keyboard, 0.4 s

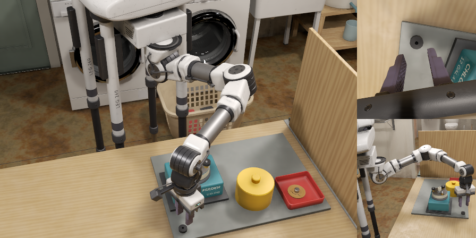R 14 1027 786, -1 100 1, -61 -1 80, 34. Base. Camera 1110, 0 65 76, 100 0 0

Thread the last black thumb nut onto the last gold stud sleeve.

> f29 s2 q22
